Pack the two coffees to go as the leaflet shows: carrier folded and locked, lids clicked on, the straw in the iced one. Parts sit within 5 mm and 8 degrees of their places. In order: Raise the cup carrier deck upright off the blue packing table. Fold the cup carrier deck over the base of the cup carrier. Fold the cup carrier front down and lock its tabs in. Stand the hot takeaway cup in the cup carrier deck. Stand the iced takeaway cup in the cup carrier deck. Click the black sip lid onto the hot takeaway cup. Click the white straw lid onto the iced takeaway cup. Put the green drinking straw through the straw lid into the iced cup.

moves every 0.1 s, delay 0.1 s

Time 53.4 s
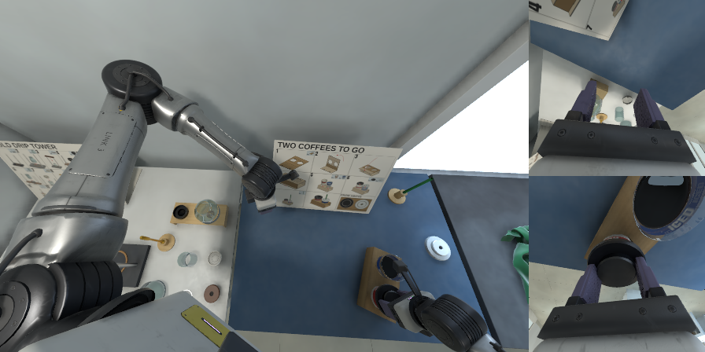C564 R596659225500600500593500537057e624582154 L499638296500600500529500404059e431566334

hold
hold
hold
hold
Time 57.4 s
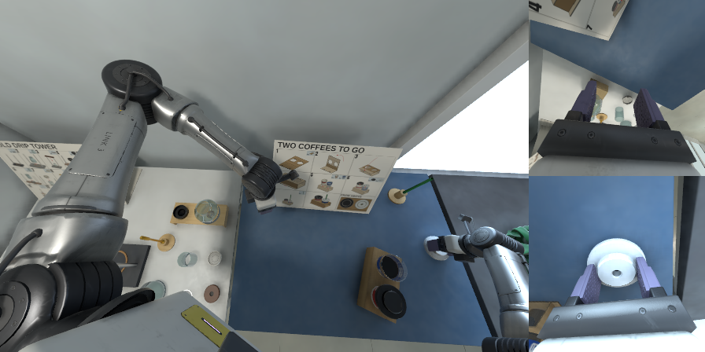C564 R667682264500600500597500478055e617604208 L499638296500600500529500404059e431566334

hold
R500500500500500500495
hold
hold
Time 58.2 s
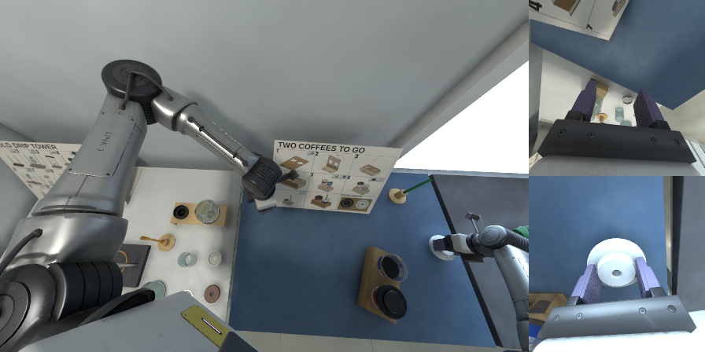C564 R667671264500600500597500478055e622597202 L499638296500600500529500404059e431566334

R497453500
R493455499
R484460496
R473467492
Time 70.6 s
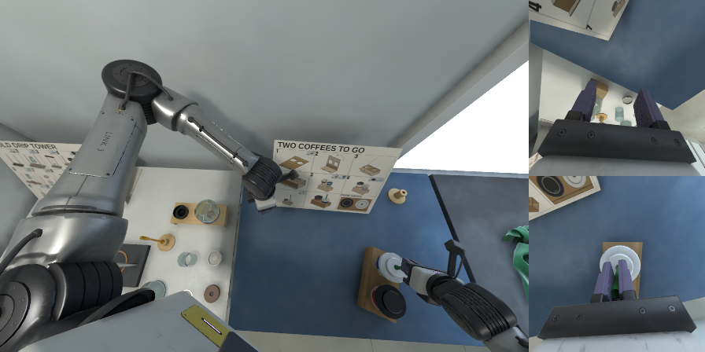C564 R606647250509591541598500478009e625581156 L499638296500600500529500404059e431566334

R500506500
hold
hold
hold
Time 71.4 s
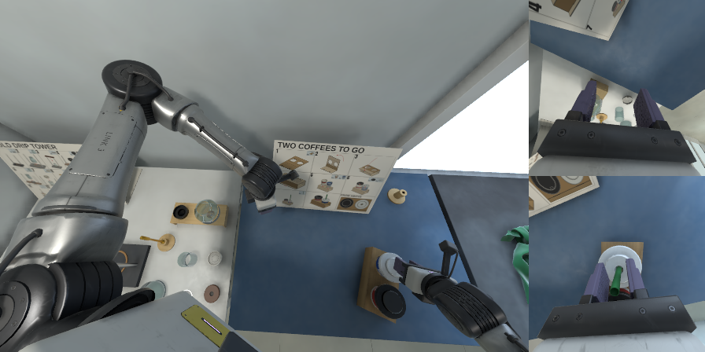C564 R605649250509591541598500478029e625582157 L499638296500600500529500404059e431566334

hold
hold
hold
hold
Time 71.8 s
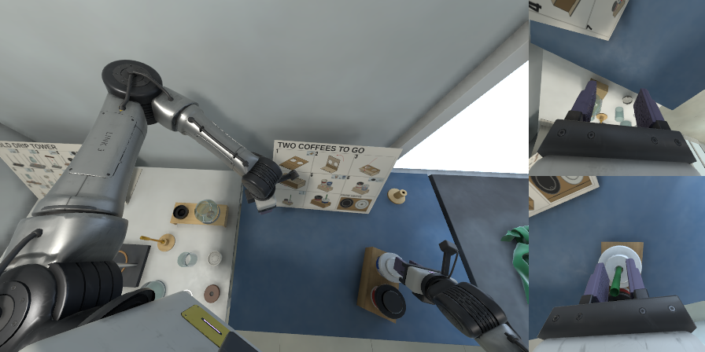C564 R605649250509591541598500478029e625582157 L499638296500600500529500404059e431566334

R498487494
R497473487
R497464483
R500464482
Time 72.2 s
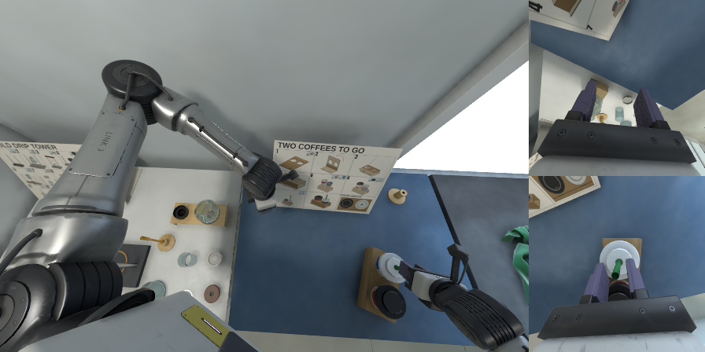C564 R605642247509591541598500478029e625580154 L499638296500600500529500404059e431566334

R509470479
R519478477
R523487479
R520493484
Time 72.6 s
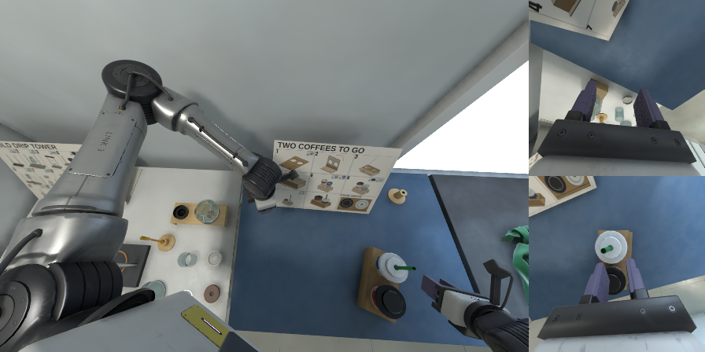C564 R609631238509591541598500478029e621571142 L499638296500600500529500404059e431566334

R511497492
R504499497
hold
hold
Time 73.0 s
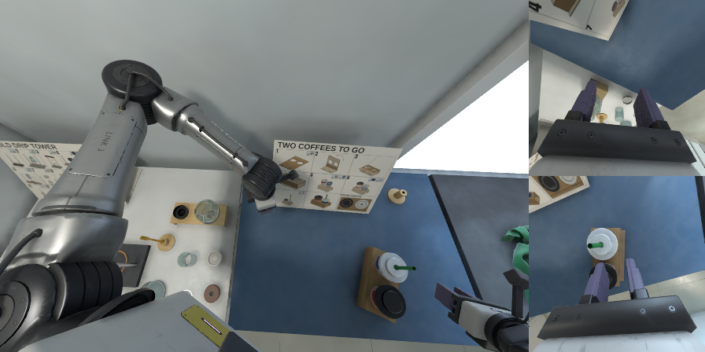C564 R614630235509591541598500478029e619568137 L499638296500600500529500404059e431566334

hold
hold
hold
hold
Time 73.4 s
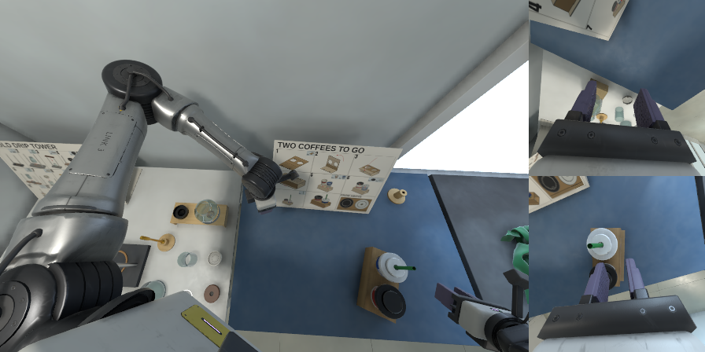C564 R614630235509591541598500478029e619568137 L499638296500600500529500404059e431566334

hold
hold
hold
hold
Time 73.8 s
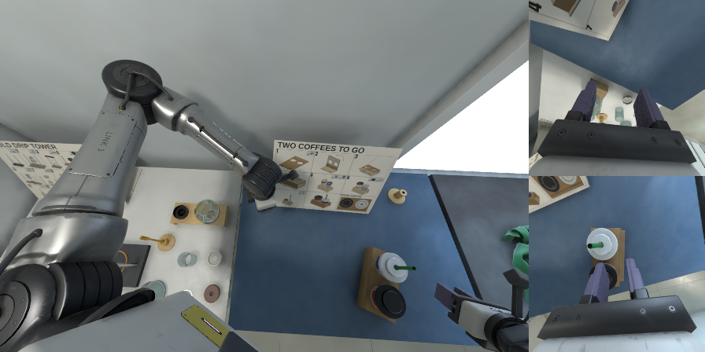C564 R614630235509591541598500478029e619568137 L499638296500600500529500404059e431566334

hold
hold
hold
hold
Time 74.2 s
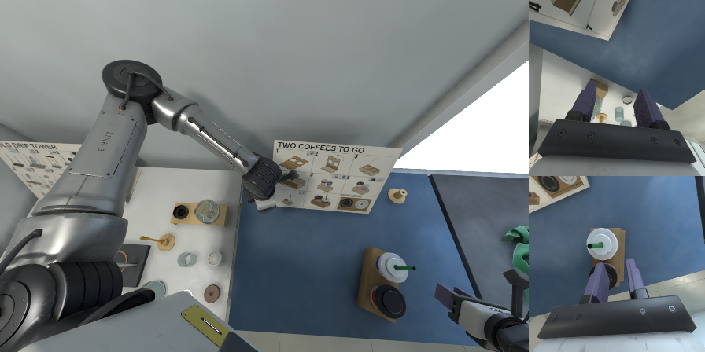C564 R614630235509591541598500478029e619568137 L499638296500600500529500404059e431566334

done
